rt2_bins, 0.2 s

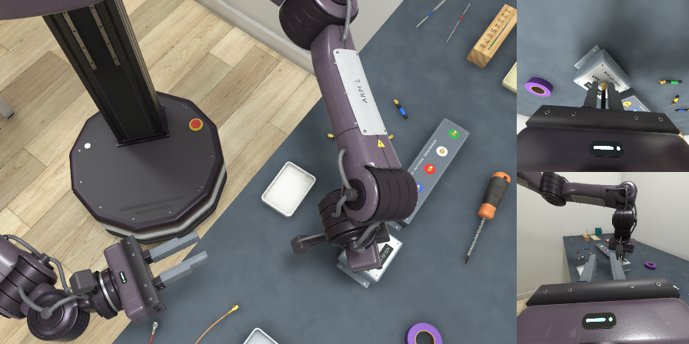R 554 169 195, -25 97 0, 96 25 12, 24. L 581 460 56, 4 36 -93, -99 11 -1, 17. Camera 736 222 869, -38 9 -92, 22 98 0

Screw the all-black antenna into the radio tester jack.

0 128 128 128 128 128 128 199 129 129 127 128 128 157 215
